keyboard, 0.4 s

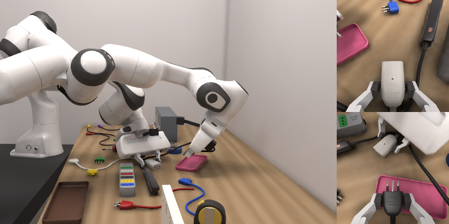R 82 353 1239, -58 81 11, 18 0 98, 34. L -56 398 1255, 39 72 -58, -83 0 -56, 44. Camera 413, 0 17 99, 100 -2 0

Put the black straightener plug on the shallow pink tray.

R> f27 w2 x34 L> r46
